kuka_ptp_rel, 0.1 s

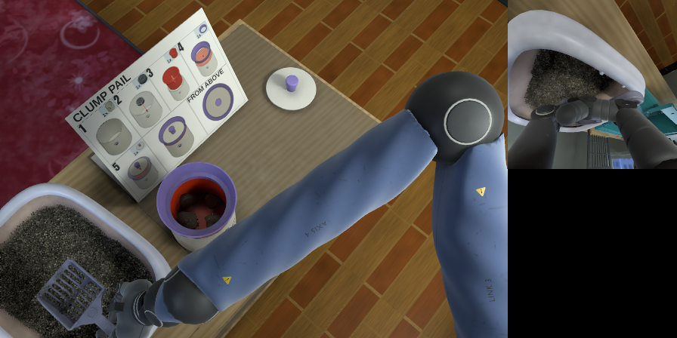R joints 127 23 -117 121 -40 -2 53, 707 121 178, 36 43 -83, -73 68 4, 0, tips 0 -2 164, 15 -26 116, -15 32 178. Torso joints 531. Base. Camera 444 -26 1173, 30 -26 -92, -65 -76 0

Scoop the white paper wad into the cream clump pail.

PTP_REL {A1 -0.12, A2 -2.87, A3 1.00, A4 -0.70, A5 -0.36, A6 -0.45, A7 2.35}
SET_torso({t1 -1.3})
SET_base({forward -0.1, left -0.1, turn_left 0.12})
